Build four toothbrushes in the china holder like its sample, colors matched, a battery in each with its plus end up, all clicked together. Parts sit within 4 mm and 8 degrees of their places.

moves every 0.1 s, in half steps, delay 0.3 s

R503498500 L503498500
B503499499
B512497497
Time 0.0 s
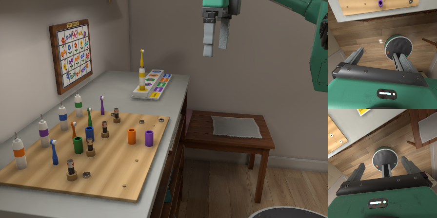C522 R551524539500600501545499589110e608485610 L532532425500600500545500589110e571494342

B524494493
B535490490
B544487488
B550486486
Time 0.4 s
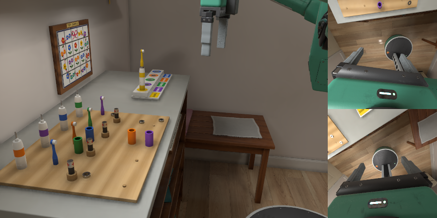C522 R548523543500600501545499589110e605485614 L528531429500600500546500589110e566494347

B553486485
B553485485
B551486485
B546487487
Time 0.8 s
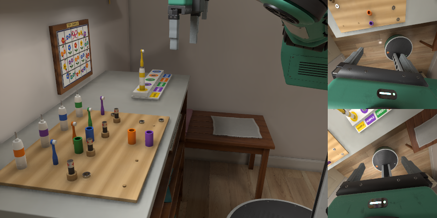C522 R534524564501600500549499587110e595485631 L509532451500600500549500587110e544494366

B538489489
B528492492
B517496495
hold
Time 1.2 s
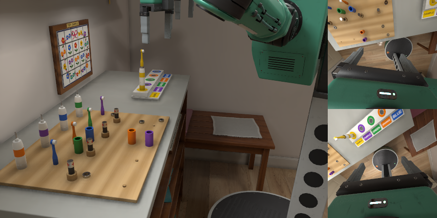C522 R521524583501600500553499585110e585485648 L493532471501600500553500585110e524495385

hold
hold
hold
hold
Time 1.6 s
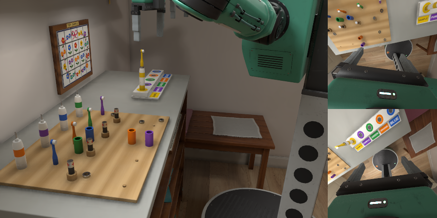C522 R520524586501600501553499585110e584485652 L490532475500600500554500584110e520495389

hold
hold
hold
hold
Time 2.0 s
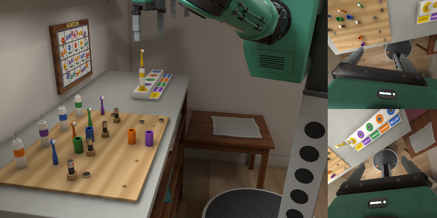C522 R519524587501600500553499585110e584485652 L490532475500600500554500584110e520494389

hold
R512500503 L496504495500500500460
R526500501 L489512488500500500460
R543498501 L476526478500500500460e491552494
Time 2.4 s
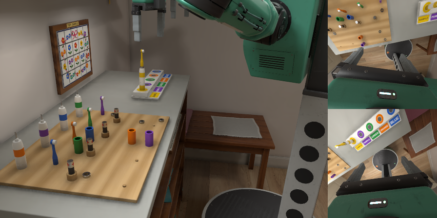C522 R520524586501600501553499585110e583485652 L490532475500600500554500584110e520494389

R554496500 L471536469500500500468e493566493
R550498501 L473534473501498502500e498556494
R541498502 L479528478500496503500e515508489
R537498503 L482524478498496501500e526464488
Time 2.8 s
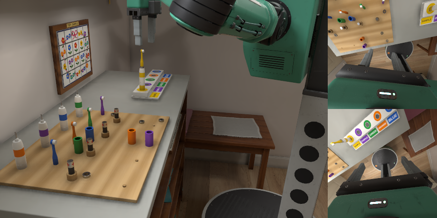C522 R527524587500600501553499585110e588485655 L485537470501600500554499584042e519506387

R538498502 L483524480498496501500
R537498500 L480526480500494500500
R554500500 L466542470500486500500
R580500501 L450562455500474500500
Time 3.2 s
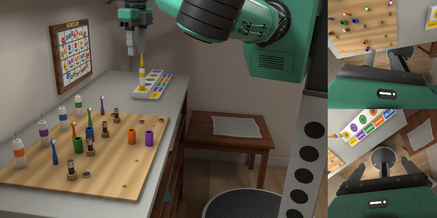C522 R536524587500600501553499584110e593485658 L479544466500600500551500586042e523503385

R598498503e559496527 L441572446501466502500
R604498504e563496526 L437574444500464503500
R598498503e561498523 L436574445498470501500
R590498502e556500519 L433574448498476501500
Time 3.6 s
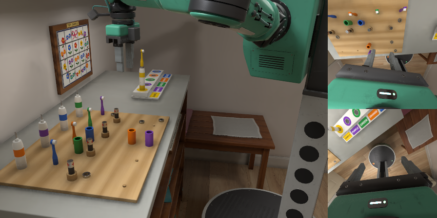C522 R551524587500600501553499585110e602484662 L469557457501600500536499593042e527497384

R580498501e551500515 L436570452500486503500
R570500501e547498513 L446564460501494502500
R556498502e534500510 L462554471
R538498502e521502505 L474548482
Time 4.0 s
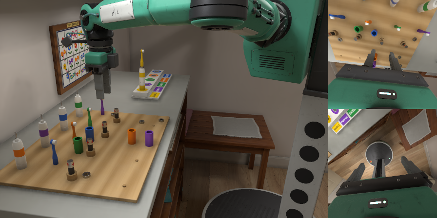C522 R570524587500600501553499585110e615484667 L454573445500600500518500598042e524501385

R520500500 L486540491
R507500500 L496526498
L501512502
hold
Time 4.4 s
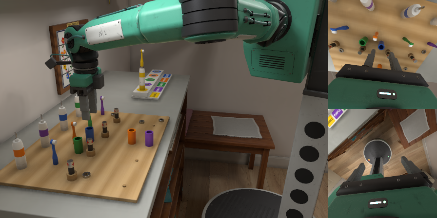C522 R579524587500600501553499585110e621484668 L448585440500600500518500598042e521507386

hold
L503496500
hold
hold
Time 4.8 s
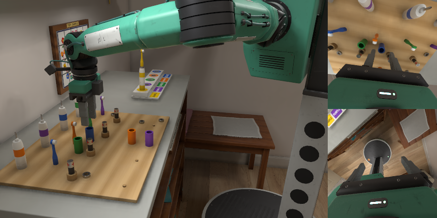C522 R579524587500600501553499585110e621484668 L448586440500600500518500598042e520508386

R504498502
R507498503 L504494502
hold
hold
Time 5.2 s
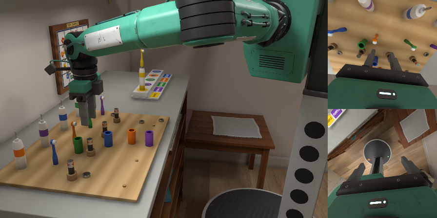C522 R578524588501600501553499585110e621484668 L447586440500600500518500598042e520508386

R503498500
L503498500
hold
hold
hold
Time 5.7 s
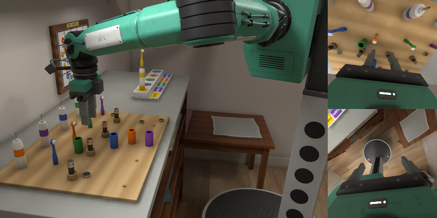C522 R579524588500600501553499585110e621484668 L448586440500600500518500598042e520508386

hold
L506494498
L510490497
L526490488
L542492480
L551494478
L552498477498502501500
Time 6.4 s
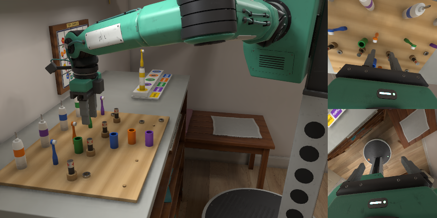C522 R579524588501600501553499585110e621484668 L449585439500600500518500598042e522504385

L546500479
L542500482
L539504482
L535510484
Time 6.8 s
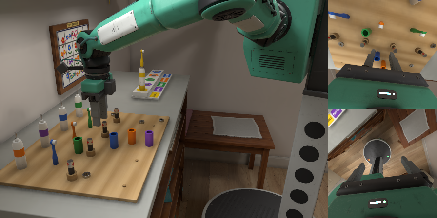C522 R579524588500600501553499585110e621484668 L459585434499600499518501598042e529491384

L523514491
L510516497
L503510500
hold
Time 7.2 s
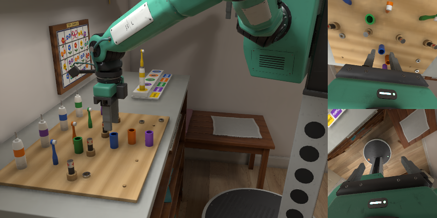C522 R579524588500600501553499585110e621484668 L467587430499600499518501598042e533486384

L503498500
hold
L503498500
L503504500
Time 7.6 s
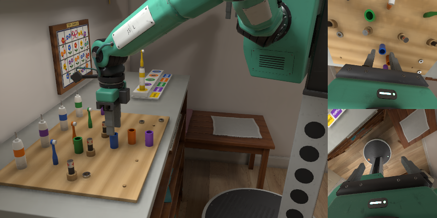C522 R579524588501600501553499585110e621484668 L467589430499600499518501598042e533486384

L503512500
L501522502
L501526502
L502522499
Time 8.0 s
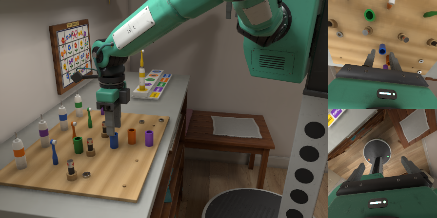C522 R579524588500600501553499585110e621484668 L467590430500600499518501598042e532487384

L503514500
L503506500
hold
hold
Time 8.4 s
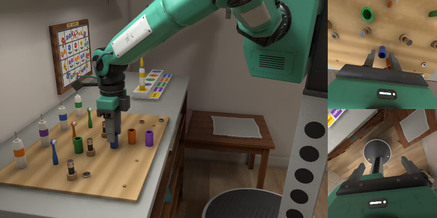C522 R579524588500600501553499585110e621484668 L467595430500600499519501598042e530490385

L503498500500500500475
hold
hold
hold
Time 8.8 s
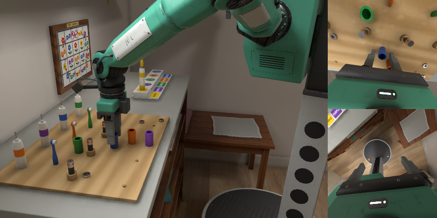C522 R579524588500600501553499585110e621484668 L467596430500600499519501598034e530490385

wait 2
L504490502
L503482508
L506476523
L509472543
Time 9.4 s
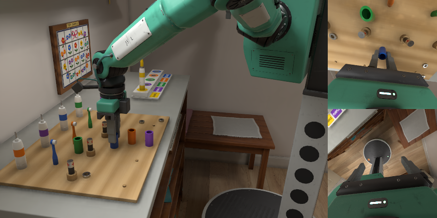C522 R579524588500600501553499585110e621484668 L467595430500600499518501598023e530489385

L511466566
L515462583
L519458598
L520456606
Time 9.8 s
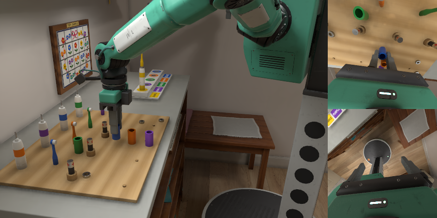C522 R579524588500600501553499585110e621484668 L468590439500600499519501598023e529491385

L522456612
L522458612
L522462612
L522466612e418680581
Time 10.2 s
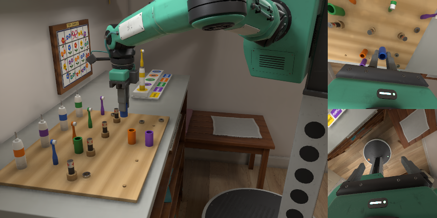C522 R579524588500600501553499585110e621484668 L472581462500600499518501598023e521506386

L526470614e415650608
L528472618e414588616
L529476619e418534611
L531480621e422496608
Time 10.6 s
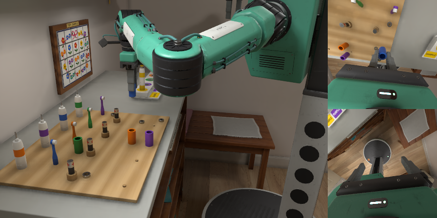C522 R579524587500600501553499585110e621484668 L476573487500600499518501598023e504541402

L531486618e430476605
L531488618e436462603
L531492618e443450605
L531494618e450440605
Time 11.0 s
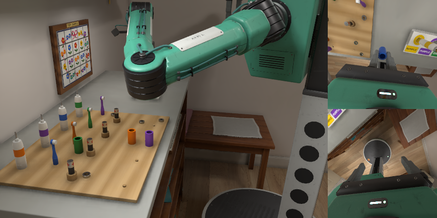C522 R579524588500600501553499585110e621483668 L483569513499600499518502598023e487543426

L530498617e462458611
L527502619e473482616
L524506618e483500621
L522506620
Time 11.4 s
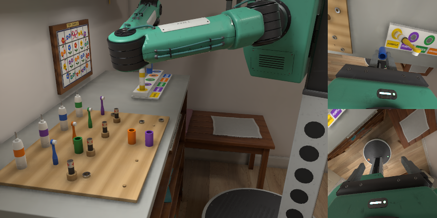C522 R579524588500600501553499585110e621483668 L489568539499600498518502598023e476532450

L519508619
L516510622
L512512619
L508512620503500498500
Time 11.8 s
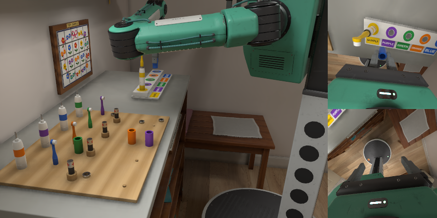C522 R579524588500600501553499585110e621484668 L493570566499600498518502598023e474532477

L504514618
L501516618e537494609
L498520617
L496522614
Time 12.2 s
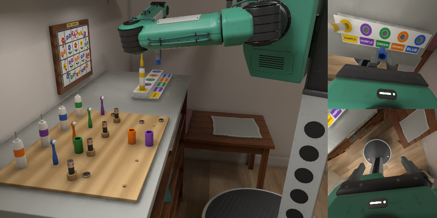C522 R579524588500600501553499585110e621484668 L495573592500600498518502598023e480533503

L495526602
L495526585
L495530561
L494532539
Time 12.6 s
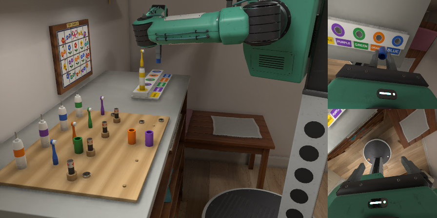C522 R579524588500600501553499585110e621483668 L495577617500600498518502598023e491531525

L494530519
L498524504
L500512497
hold
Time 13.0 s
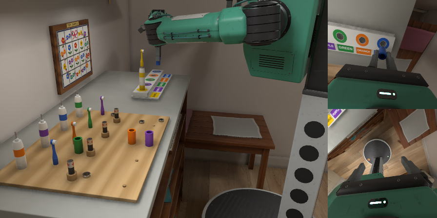C522 R579524588500600501553499585110e621483668 L494584628499600499518501598023e498533535

L500498497
hold
hold
hold
L501498494
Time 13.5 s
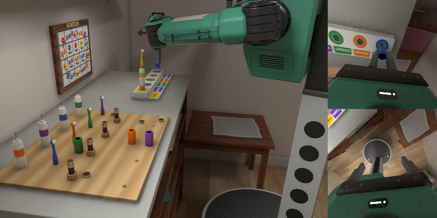C522 R579524588500600501553499585110e621483668 L494586628500600500518501598023e498534535

L500498493
hold
L499498496
hold
hold
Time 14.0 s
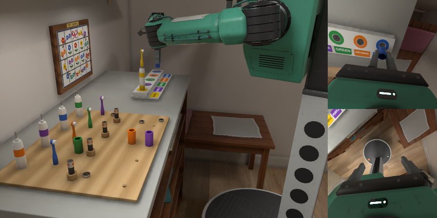C522 R579524588500600501553499585110e621483668 L493586627500600500518500598023e498534534

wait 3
L500500497
L496504498
L494506499
L496506498
L500508497
L502510496
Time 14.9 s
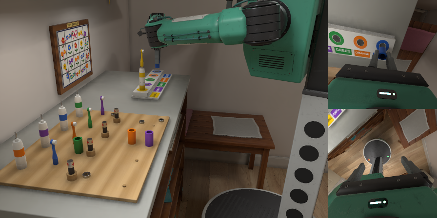C522 R579524588500600501553499585110e621483668 L493587627500600500518501598023e498534534

L502510496
L500508497
L500508497
L500508497
